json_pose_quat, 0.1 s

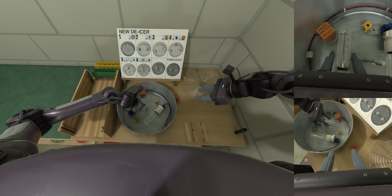R 411 -241 250, 32 56 -76, 87 -50 0, 43. L 469 52 43, 41 -30 -86, -70 -71 -9, 41. Base. Camera 122 1 686, 51 2 -86, 3 -100 0
{"right": {"position": [0.411, -0.241, 0.250], "rotation": [0.171, -0.813, -0.470, -0.298], "gripper": 0.043}, "left": {"position": [0.469, 0.052, 0.043], "rotation": [0.058, 0.888, -0.377, 0.257], "gripper": 0.041}, "base": [0.000, 0.000, 0.000]}

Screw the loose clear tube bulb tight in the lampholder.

{"left": {"position": [0.469, 0.051, 0.043], "rotation": [-0.065, 0.861, -0.404, 0.303]}}
